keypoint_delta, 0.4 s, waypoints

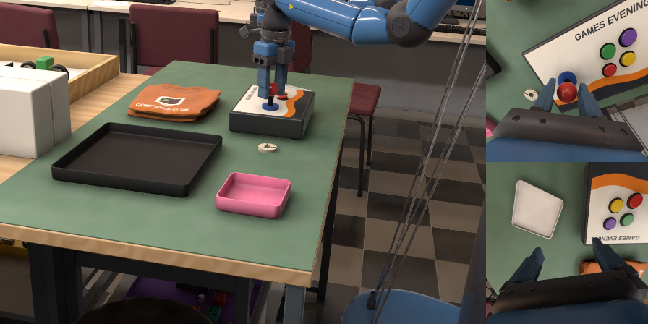R 79 402 1710, 0 100 0, -5 0 -100, 94. L 89 429 1469, 0 100 0, 74 0 67, 44. Base. Camera 528, 2 39 92, 100 -5 0

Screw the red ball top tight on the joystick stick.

R500500500 L501500500467499472532499529 B500500500
